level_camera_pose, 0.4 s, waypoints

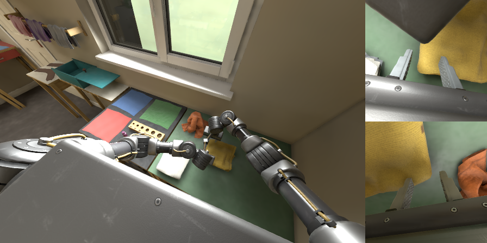R 197 735 404, 11 98 14, -90 3 44, 50. L 141 734 290, 25 86 44, 89 -3 -45, 51. Base. Head 22 53. Camera 787, 0 80 60, 100 0 0
R549684351511598514410503544050 L535684322525586544589497455051 B500500500 E500500

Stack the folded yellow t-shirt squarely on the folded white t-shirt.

R550690350 L536689323525587544589497455051 E499500
